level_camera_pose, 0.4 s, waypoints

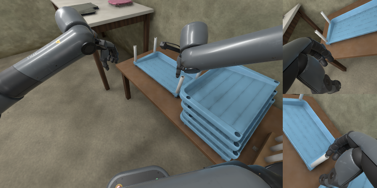R 184 343 431, -1 100 -1, 47 1 88, 46, tips 16 16 124, 26 78 125, 6 78 125, -13 41 66. L -146 318 452, 0 100 -1, -36 -1 -93, 46, tips 17 -16 123, 26 -78 124, 6 -78 124, -15 -79 121. Base. Head -10 50. Camera 1127, 0 77 64, 100 0 0
R546586358499600499547501588046t500500500i500500500m500500500r500500500 L464579363500600499464499407046t500500500i500500500m500500500r500500500 B500500500 E500500

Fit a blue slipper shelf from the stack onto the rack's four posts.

R546585357499600500547501588046 L463579363500600499464499407046 B533500482
